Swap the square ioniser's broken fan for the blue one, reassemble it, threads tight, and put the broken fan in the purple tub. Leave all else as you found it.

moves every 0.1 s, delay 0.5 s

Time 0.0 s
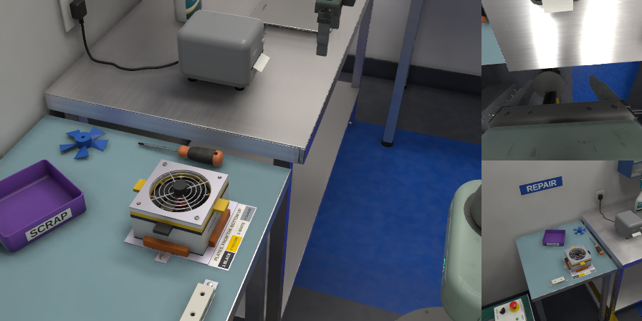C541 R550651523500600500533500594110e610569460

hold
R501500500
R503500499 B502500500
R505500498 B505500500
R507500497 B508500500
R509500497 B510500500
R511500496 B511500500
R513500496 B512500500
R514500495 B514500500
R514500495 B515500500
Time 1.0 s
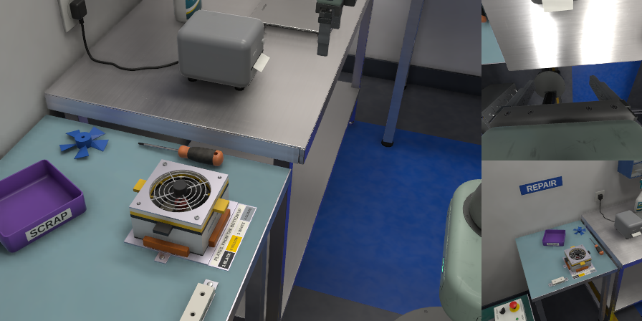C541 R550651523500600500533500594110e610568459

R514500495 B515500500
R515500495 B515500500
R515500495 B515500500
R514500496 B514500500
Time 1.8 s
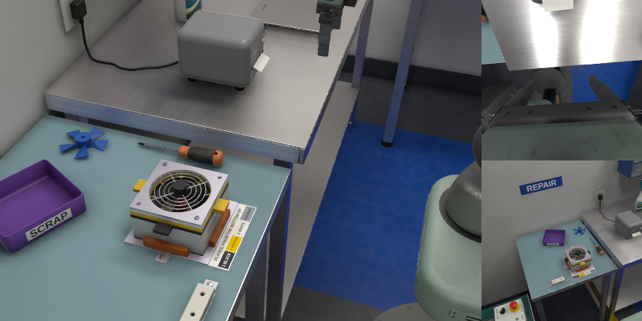C541 R550651523500600500533500594110e607566457

R505500498 B505500499
hold
hold
hold
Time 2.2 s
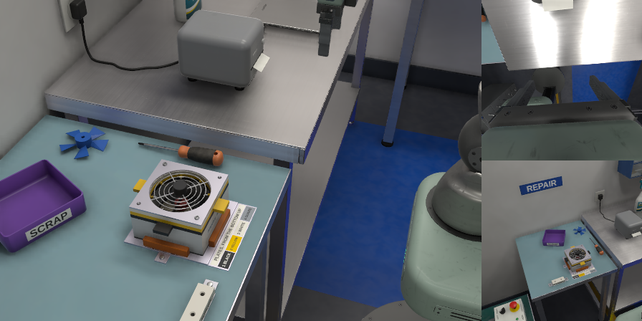C541 R550651523500600500533500595110e606565457

R490503494500500501460
R480506486501500502460
R470509480501500502460
R464510476501501502467
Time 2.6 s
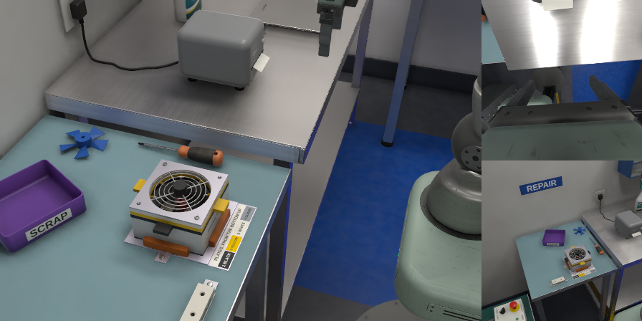C541 R551651523500600500533500594110e606565456

R461512474501501503500
R460512473501500503500
R459512473501500503500
R459512473501500504500
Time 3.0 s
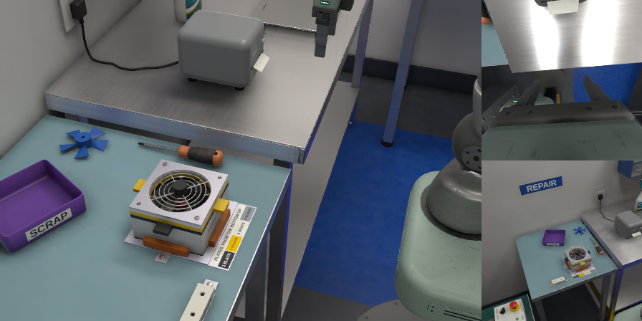C541 R546653520499600501533500594071e605565456

R460512473501500504500
R460512473501500503500
R459512473501501503500
R459512473501501504500
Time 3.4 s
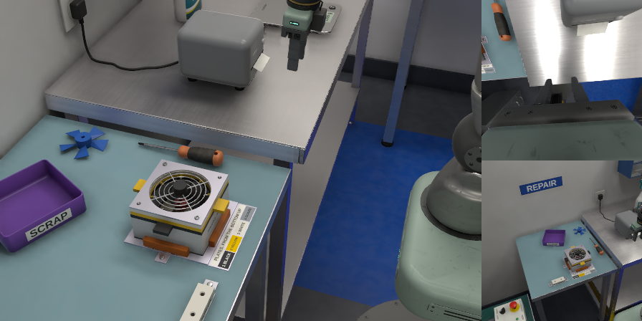C541 R530658509495600502534500594038e600566457

R460512473501500504500
R462514474501500503500
R467523477501500503500
R473531482
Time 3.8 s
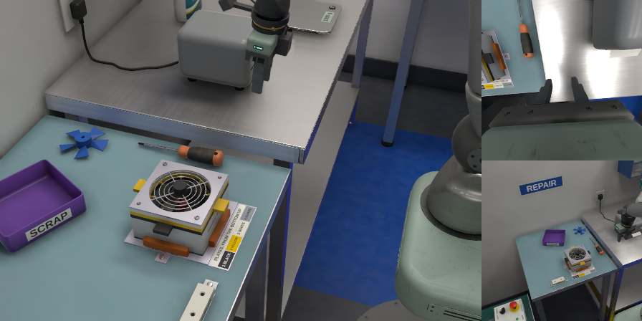C541 R512663497491599504534499594038e591567459

R484532490
R494527496500500501500
R499515499
hold
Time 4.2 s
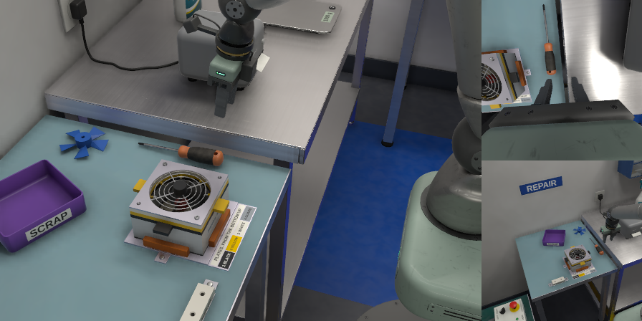C541 R494669485486599506535499594038e580570459

hold
hold
hold
hold
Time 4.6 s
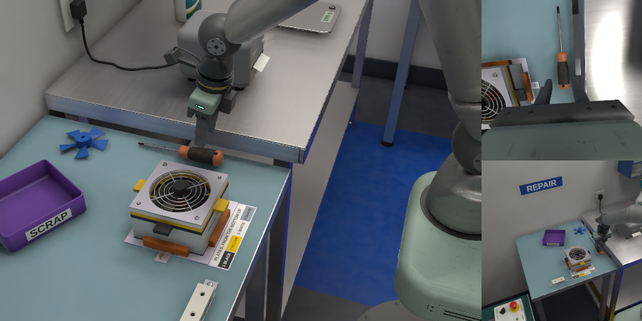C541 R486683479484598506535500594038e569575460

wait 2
R502511502
R504521503
R503524502
R501522500
R499518500
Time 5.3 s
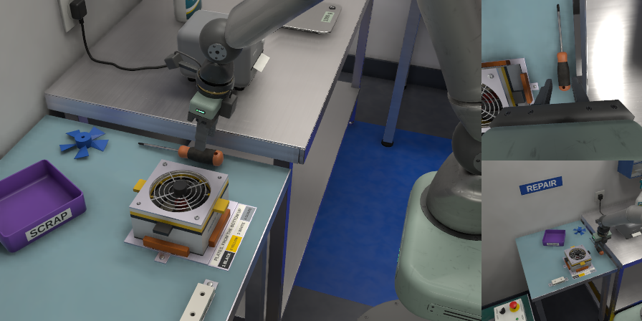C541 R486683480484598506535500594038e569575460

R500513500
R501507500
hold
hold
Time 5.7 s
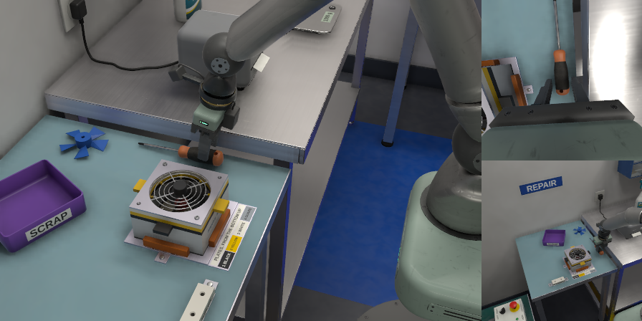C541 R487691480484598506535500594038e566577461

R500500500500500500462
hold
hold
hold
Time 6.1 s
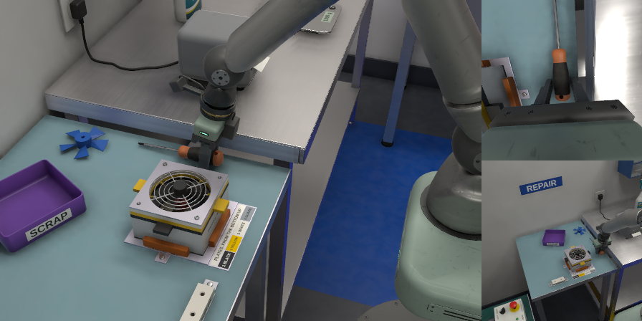C541 R487696480484598506535500594038e563579462

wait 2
R500486500
R500471499
R500465498498502499500
R500468496495504499500
R500471495491507498500
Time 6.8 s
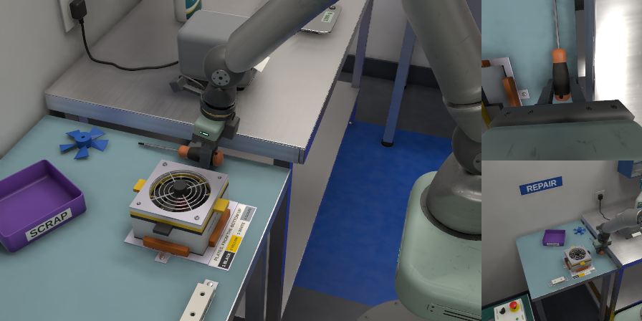C541 R487696480484598506535500594030e563579462

R501472493488511497500
R500474492486512496500
R500474491486512497500
R500474492487512497500
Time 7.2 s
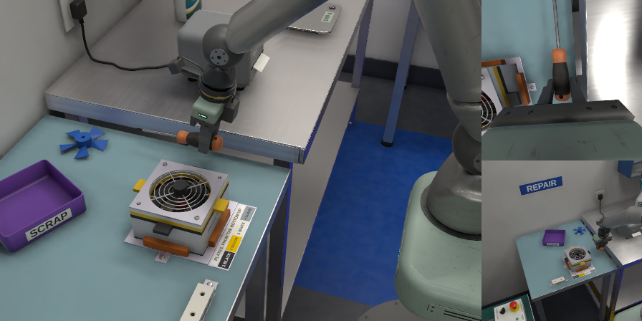C541 R487683479485599503538503593030e570575461

R501473491487512496500
R500474491486512496500
R500474491486512497500
R500473491486512497500
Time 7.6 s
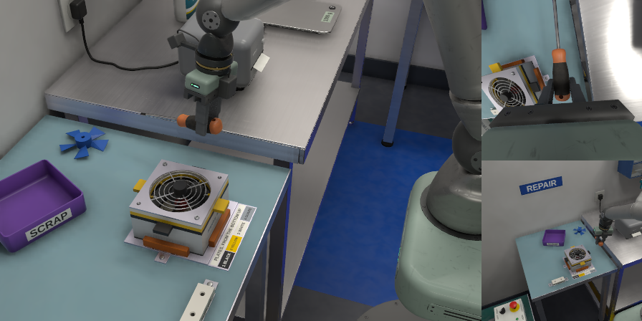C541 R487672476488599488552516584030e572574462

R500473491487512497500
R499475491487512496500
R499476489486512496500
R499478488486512497500
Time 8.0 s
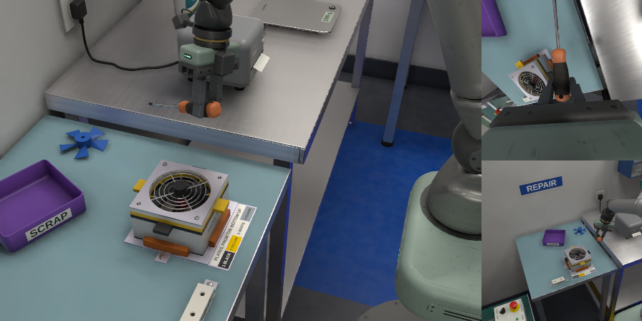C541 R488659472489594468569530566030e575573464

R500479486486512497500
R499481484486512497500
R499482484487512497500
R499484483487512496500
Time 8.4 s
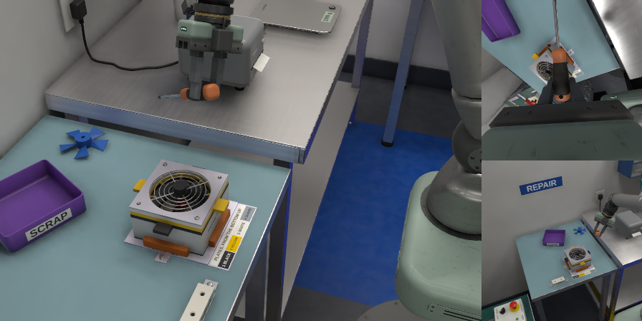C541 R487648468487587452581537545030e576573465

R499485482486512496500
R499487480486512497500
R499488479487512497500
R498490478487512497500
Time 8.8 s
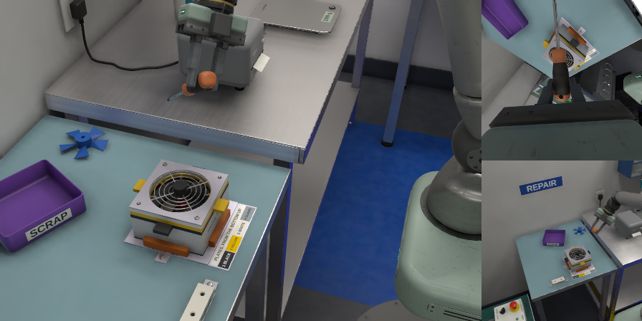C541 R487639461480576438589540521030e580571465

R498492477486512497500
R499493475486512497500
R498495474487512497500
R498496474487512497500
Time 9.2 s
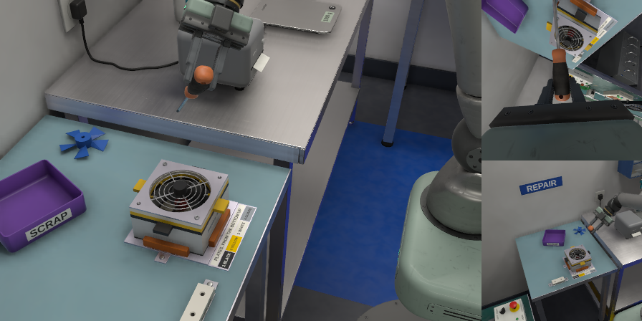C541 R486633452472563428593537495030e584570463

R498497474487512496500
R498497473487512496500
R498497474486512497500
R499497474486512497500
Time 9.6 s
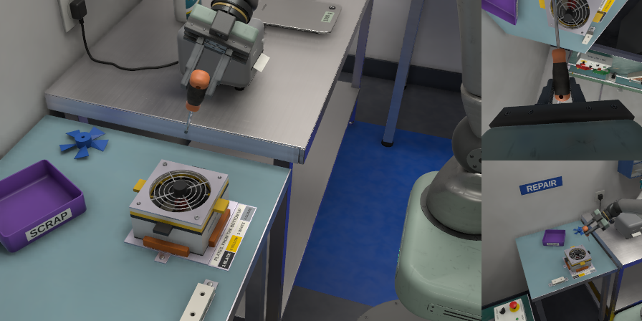C541 R486630443462550423592530474030e587568460

R499498475487512497500
R499502478489511497500
R499508483490509497500
R499514490
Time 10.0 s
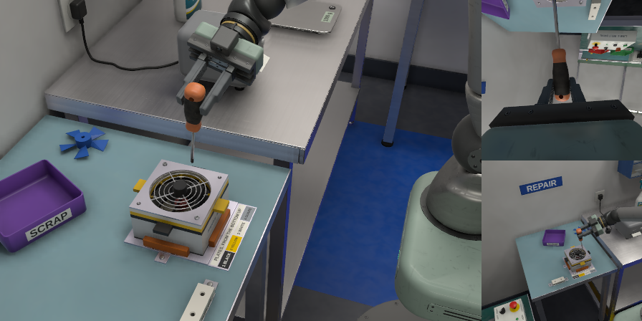C541 R485628429448535422585515450030e593567456

R500518496
R500513499500500500500
hold
hold
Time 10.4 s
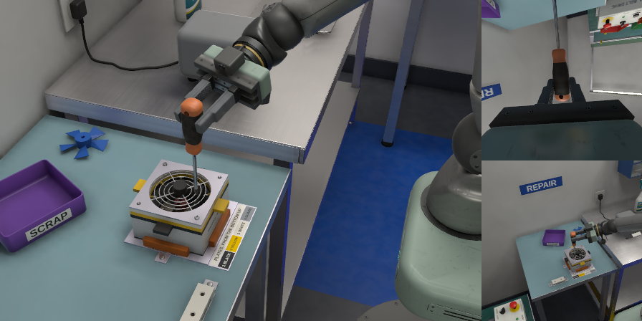C541 R484629420437524426576501435030e596566453

hold
hold
hold
hold
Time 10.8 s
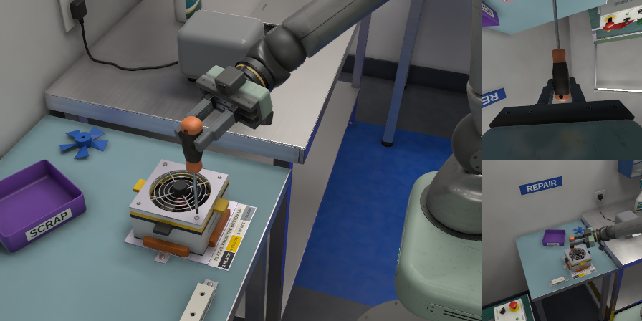C541 R484635419436523427575500434030e593567454

R499502499
R499505499
R500506500
R500505500
R500504500
R500503500
R500504500
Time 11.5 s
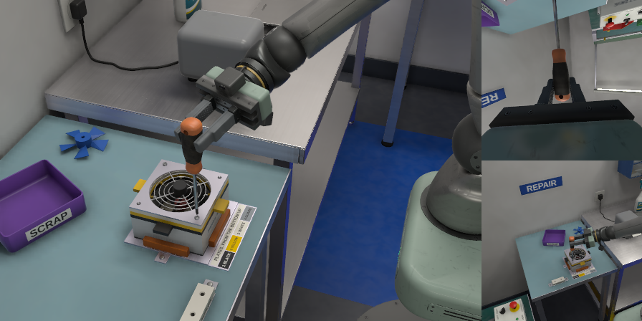C541 R484635419436523427575500434030e593567454

hold
hold
R500504499500495500500
R500504499500490500500
R500504499500488499500
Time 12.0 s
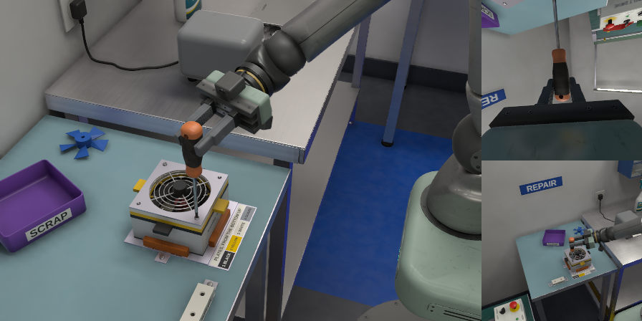C541 R484637419436523427575500434030e592567454

R501504499500488500500
R501503499500488500500
R500503499500487500500
R500503499500486500500
R501503499500485500500
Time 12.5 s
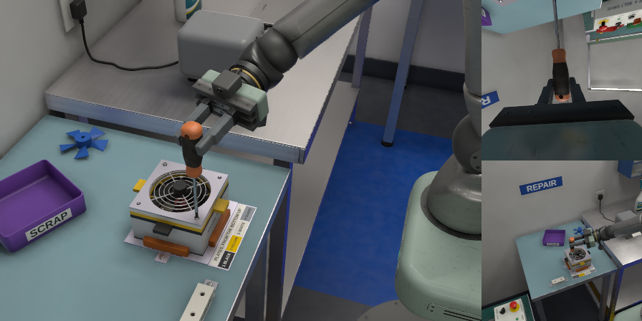C541 R484637418444523421582500442030e589568456

R501503499500485500500
R501503499500484501500
R501503499500484501500
R501503499500484500500
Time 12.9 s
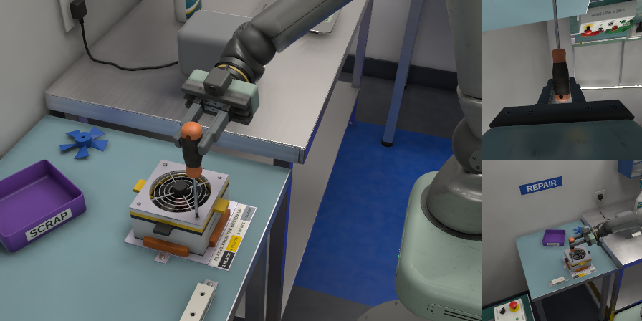C541 R484637418462523410592500461030e579571460

R501503499500485500500
R502503500500485501500
R502503500500484501500
R501503500500485500500
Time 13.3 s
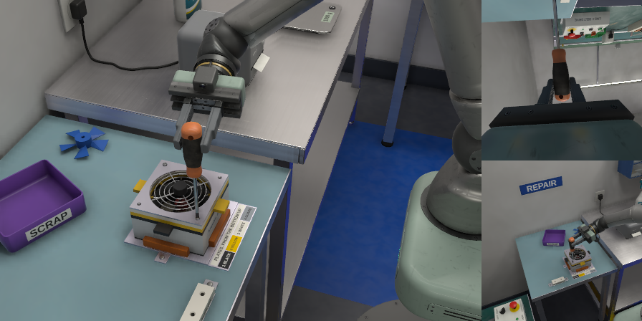C541 R485637418482523404598500481030e572574463

R500503501500491500500
hold
R500503500
hold
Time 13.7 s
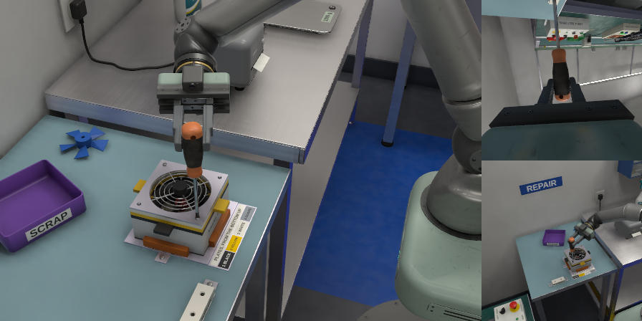C541 R486637418507523403600500508030e561581467

hold
R499502499501504500500
R499500499501507500500
R499497499500505500500
R499493500500503500500
R497484503500507500500
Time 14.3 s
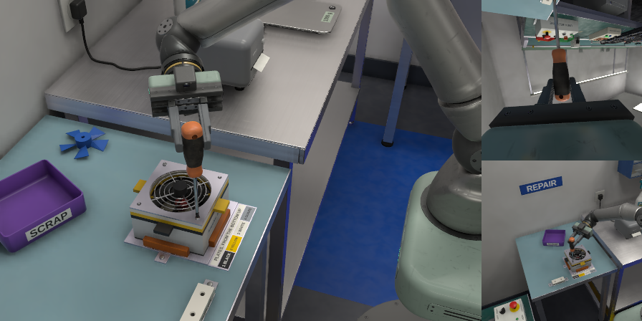C541 R486637418515523404599500516030e558583468

R495478507500513500500
R490481517500517500500
R485489526500518500500
R482495533500518500500
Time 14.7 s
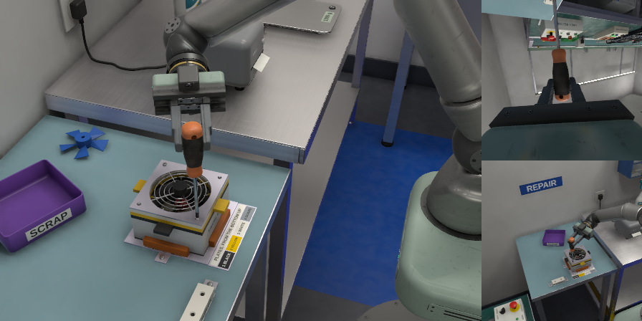C541 R486636418509523403600500509030e561581467

R481499536500519500500
R482500538500519500500
R482501539500519500500
R482502537500518500500
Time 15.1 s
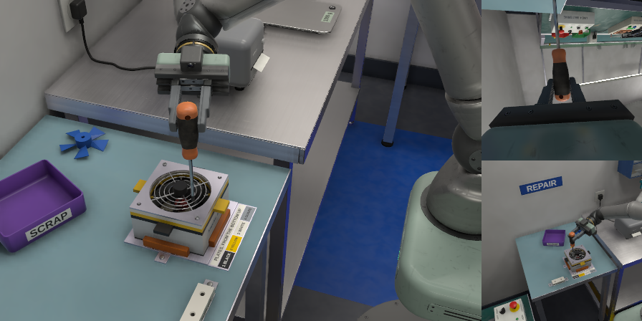C541 R483629421492523403600500492030e569576466

R484506532500518500500
R488513523500517500500
R493518513500515500500
R496514505500509500500
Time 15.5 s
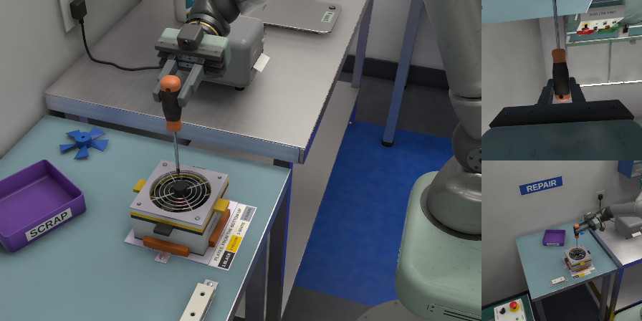C541 R475628437465523409593500464030e574574467

R499505501
hold
hold
R500503500
